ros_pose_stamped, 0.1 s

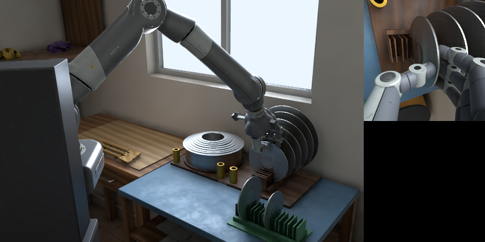R 358 -641 166, 34 -30 -89, 67 -60 45, 0, tips 0 7 166, 30 27 177, 0 27 177, -30 27 177. Base. Camera -867 -350 721, 94 1 -34, -1 -100 -4
pose: {position: {x: 0.3583, y: -0.6411, z: 0.1663}, orientation: {x: 0.888, y: 0.397, z: 0.096, w: 0.210}}
gripper: {position: 0.0000}
thumb: {thumb_x: 0.0000, thumb_y: 0.0068, thumb_z: 0.1659}
index: {index_x: 0.0303, index_y: 0.0270, index_z: 0.1767}
middle: {middle_x: 0.0000, middle_y: 0.0270, middle_z: 0.1769}
ring: {ring_x: -0.0303, ring_y: 0.0272, ring_z: 0.1767}
base: {forward: 0.0000, left: 0.0000, turn_left: 0.000}

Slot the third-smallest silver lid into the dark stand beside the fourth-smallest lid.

pose: {position: {x: 0.3581, y: -0.6410, z: 0.1656}, orientation: {x: 0.888, y: 0.398, z: 0.095, w: 0.210}}
gripper: {position: 0.0014}
thumb: {thumb_x: 0.0000, thumb_y: -0.0042, thumb_z: 0.1719}
index: {index_x: 0.0303, index_y: 0.0260, index_z: 0.1767}
middle: {middle_x: 0.0000, middle_y: 0.0260, middle_z: 0.1769}
ring: {ring_x: -0.0303, ring_y: 0.0271, ring_z: 0.1777}
